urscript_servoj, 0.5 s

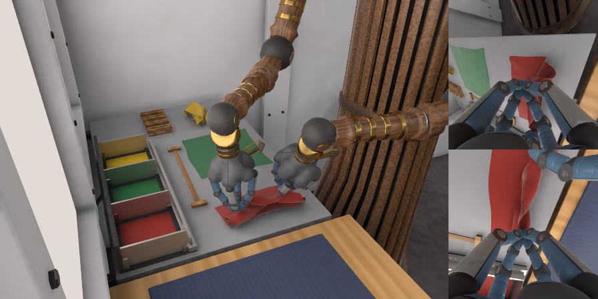R joints -18 22 -21 70 14 -95 -16, 574 96 71, -12 4 -99, 58 81 -3, 0, tips 0 -11 179, 10 -1 181, 0 8 180, -12 1 180. L joints -39 -17 26 108 36 -89 -38, 402 90 73, -7 -47 -88, -62 71 -33, 0, tips 0 9 179, 10 0 181, 0 -10 181, -13 -4 180. Torso joints 606. Base. Camera 992 818 794, -39 -74 -54, -88 48 -2
servoj([-0.3056, 0.3898, -0.3696, 1.2304, 0.2446, -1.6598, -0.2854]) # right
rq_move(255) # right
set_thumb([0.000, -0.011, 0.179]) # right
set_index([0.010, -0.001, 0.181]) # right
set_middle([0.000, 0.008, 0.180]) # right
set_ring([-0.012, 0.001, 0.180]) # right
servoj([-0.6820, -0.3046, 0.4567, 1.8919, 0.6198, -1.5592, -0.6617]) # left
rq_move(255) # left
set_thumb([0.000, 0.009, 0.179]) # left
set_index([0.010, 0.000, 0.181]) # left
set_middle([0.000, -0.010, 0.181]) # left
set_ring([-0.013, -0.004, 0.180]) # left
set_torso([0.606])
set_base([0.000, 0.000, 0.0000])

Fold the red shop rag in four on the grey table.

servoj([-0.2284, 0.3044, -0.3301, 1.2445, 0.2247, -1.5840, -0.3006]) # right
set_thumb([0.000, 0.002, 0.171]) # right
set_index([-0.013, 0.000, 0.167]) # right
set_middle([0.000, -0.013, 0.167]) # right
set_ring([0.009, 0.000, 0.167]) # right
servoj([-0.7176, -0.2777, 0.3514, 1.7979, 0.5444, -1.4330, -0.5877]) # left
set_thumb([0.000, -0.004, 0.171]) # left
set_index([-0.012, 0.000, 0.166]) # left
set_middle([0.000, 0.013, 0.166]) # left
set_ring([0.008, 0.000, 0.167]) # left
